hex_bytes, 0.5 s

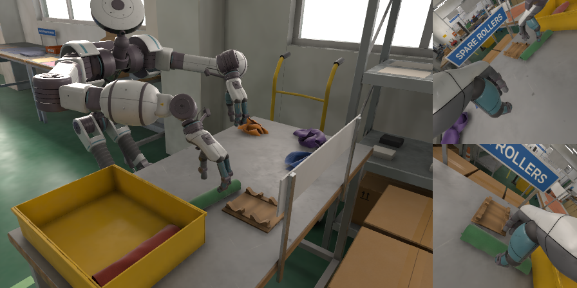R -6 535 876, -1 100 0, 70 1 -72, 70, tips 22 13 153, 30 103 155, 6 103 155. L 82 462 1239, 0 100 0, -44 0 90, 30, tips 21 -33 153, 29 -83 155, 6 -83 155. Base. Camera 1465, 0 42 91, 100 -1 0

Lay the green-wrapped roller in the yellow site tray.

7FF7FF866800800800681800800800800800800800800800800800800800800800BEB800800800800800800800800800800800800
